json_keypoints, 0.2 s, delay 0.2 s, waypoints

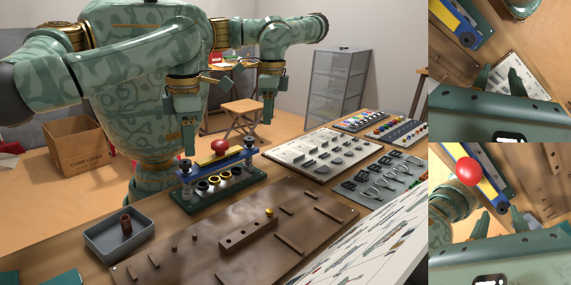R 407 -105 948, -1 0 -100, 91 -42 -1, 44. L 400 164 945, 1 0 -100, -55 83 -1, 38. Base. Camera 857 -382 1199, -71 55 -43, 62 78 -2
{"right": {"points": [407.8, -105.5, 1067.7, 378.0, -91.8, 947.9, 435.8, -118.9, 947.5]}, "left": {"points": [398.8, 164.0, 1064.8, 383.7, 188.1, 944.6, 415.7, 139.7, 945.0]}, "base": [0.0, 0.0, 0.000]}

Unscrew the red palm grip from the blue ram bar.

{"right": {"points": [409.0, -65.7, 1069.7, 369.7, -54.4, 950.0, 446.3, -77.1, 949.4]}, "left": {"points": [396.2, 182.3, 1065.0, 371.4, 196.1, 944.9, 422.7, 168.9, 945.2]}, "base": [0.3, 0.4, 0.000]}
